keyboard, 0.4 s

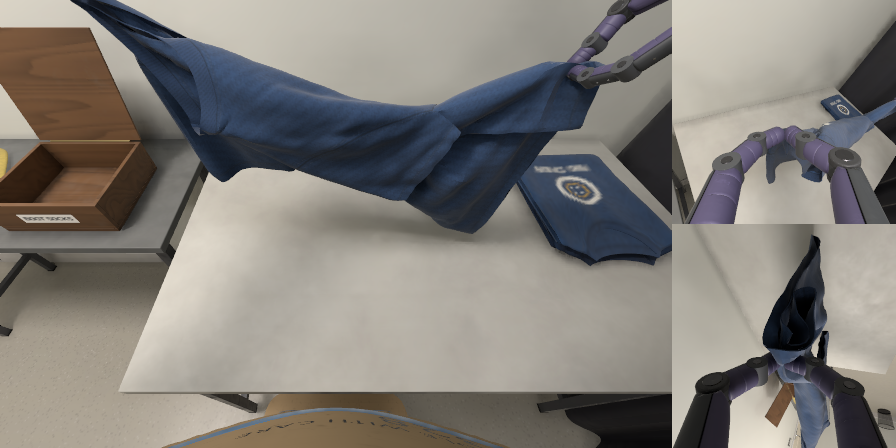R 283 144 345, -40 83 40, -27 30 -91, 0, tips 0 -10 143, 0 7 142. L -285 68 379, 65 44 63, 76 -37 -53, 0, tips 0 8 148, 0 -7 147. Base. Head 0 52. Camera 567, 0 79 62, 100 0 0

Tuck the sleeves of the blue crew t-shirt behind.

R> d36 r49 s5 i4 q1 x1 thumb 0 1 0 L> a6 r14 s19 e1
